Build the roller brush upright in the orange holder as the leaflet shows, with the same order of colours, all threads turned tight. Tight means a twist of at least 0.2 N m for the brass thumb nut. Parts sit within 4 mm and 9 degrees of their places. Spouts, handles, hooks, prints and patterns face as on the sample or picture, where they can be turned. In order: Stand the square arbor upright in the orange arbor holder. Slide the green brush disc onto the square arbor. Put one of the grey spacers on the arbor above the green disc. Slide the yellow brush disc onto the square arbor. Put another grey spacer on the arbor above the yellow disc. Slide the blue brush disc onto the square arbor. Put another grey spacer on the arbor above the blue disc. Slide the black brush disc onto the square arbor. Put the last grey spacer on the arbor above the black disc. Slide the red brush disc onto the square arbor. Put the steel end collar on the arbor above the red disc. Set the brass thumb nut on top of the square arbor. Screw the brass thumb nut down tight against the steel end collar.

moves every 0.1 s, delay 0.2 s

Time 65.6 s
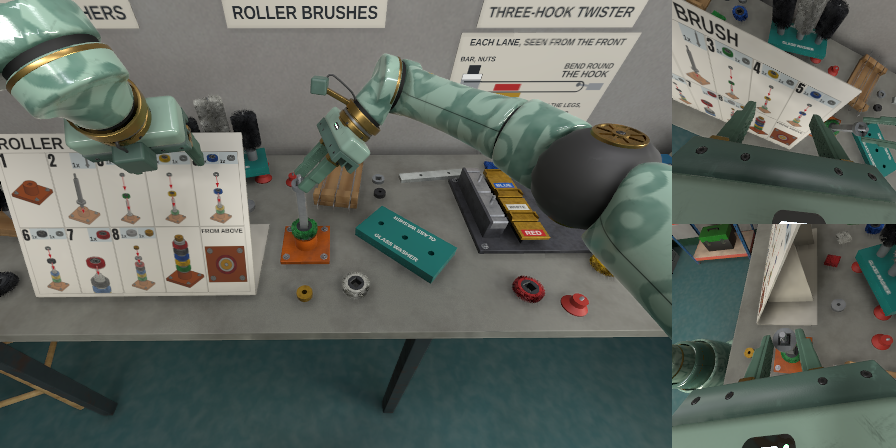C546 R484588358431571482475500597032e558543305 L439567343487582556597500523076e387503273 E500546

R500532500
R500532500
R500529500
R501526500
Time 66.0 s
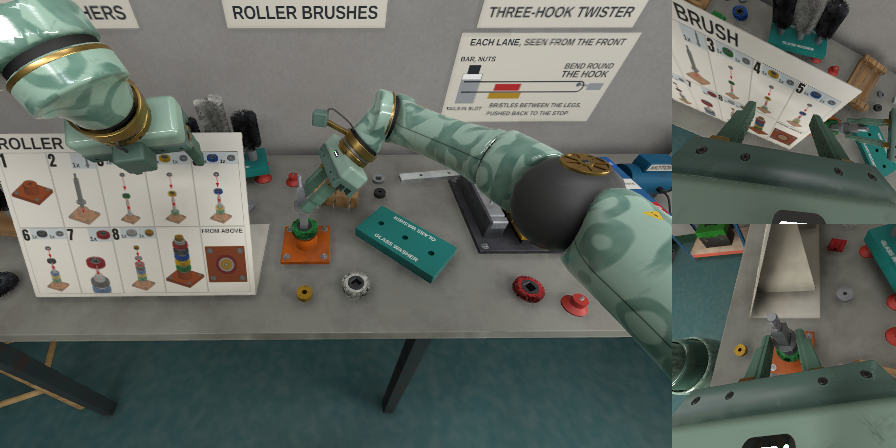C546 R484603357431571482475500597032e554552304 L439567343487582556597500523076e387503273 E500546

R500519499
R500511500
R500505500
hold
